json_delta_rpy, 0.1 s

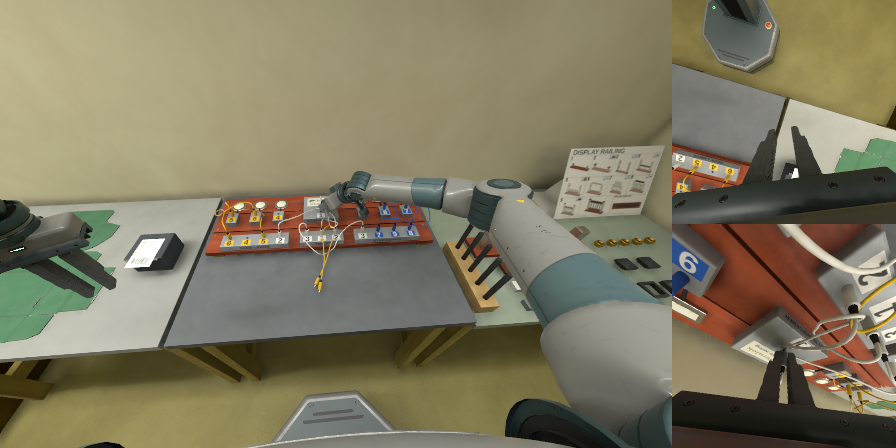R 801 -7 85, 52 44 -74, -64 77 0, 10. L 394 463 261, 0 0 -100, -42 91 0, 26. Base. Camera 135 -4 682, 68 -5 -73, -8 -100 0

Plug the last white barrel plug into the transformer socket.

{"right": {"position": {"x": 1.2, "y": -0.8, "z": 0.1}, "grip": 0.00}}
